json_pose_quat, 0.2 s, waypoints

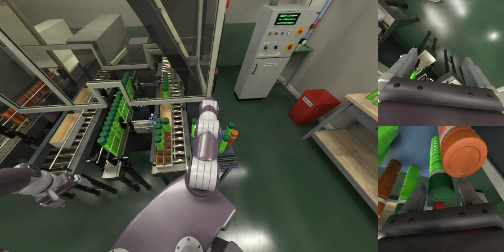R 359 -689 217, -5 -33 -94, 99 -15 0, 66. L 411 213 441, 0 0 -100, 0 100 0, 94. Base. Head -45 52. Camera -4 -55 1041, 43 -43 -79, -71 -71 0
{"right": {"position": [0.359, -0.689, 0.217], "rotation": [0.108, 0.749, 0.641, -0.129], "gripper": 0.066}, "left": {"position": [0.411, 0.213, 0.441], "rotation": [0.001, 0.000, -1.000, 0.000], "gripper": 0.094}, "base": [0.000, 0.000, 0.000], "head": [-0.785, 0.907]}

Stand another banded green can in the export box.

{"right": {"gripper": 0.026}, "left": {"position": [0.412, 0.213, 0.441]}}
